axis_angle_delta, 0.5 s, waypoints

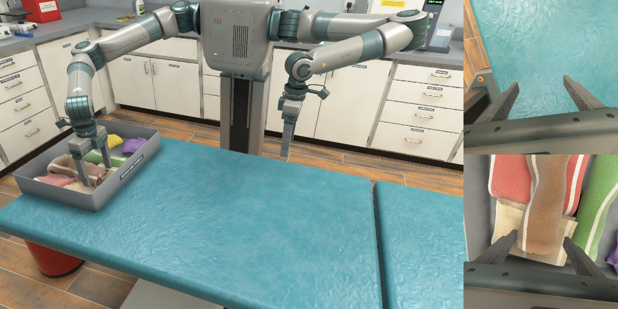R 689 -303 50, 0 0 -100, -100 -1 0, 103. L 489 325 197, 3 0 -100, 100 0 3, 100. Base. Camera 1352 409 724, -79 -25 -56, -32 95 3

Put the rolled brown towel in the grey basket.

right rotation: 0.10 -0.99 -0.02 0.8; gripper: 9.4
left position: 0.0 0.1 0.0; rotation: -0.39 -0.92 0.07 0.3
base: 0.0 0.0 0.0
